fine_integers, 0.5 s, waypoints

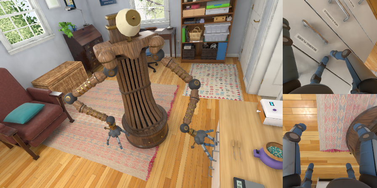R 290 -400 420, 0 0 -100, 0 100 0, 195, tips 0 -110 179, 109 0 179, 0 109 179, -109 0 179. L 798 331 452, 62 61 -50, -36 -35 -87, 14, tips 0 14 179, 146 0 158, 0 -19 182, -146 0 158. Camera 1330 -375 1632, -78 23 -58, 39 91 -16
29042,-39976,41981,1,-31391,0,19540,0,-10963,17891,10941,2,17898,2,10942,17898,-10941,2,17898,79813,33107,45234,-19650,8267,-4732,1352,0,1405,17874,14582,0,15754,-10,-1907,18168,-14567,1,15757

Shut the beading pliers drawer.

28999,-40010,42030,-11,-31406,13,19540,0,-10955,17894,10935,2,17901,2,10935,17900,-10935,2,17900,79959,33466,45441,-19688,8195,-4675,1993,0,1388,17866,14590,0,15745,-95,-2512,18401,-14598,1,15729
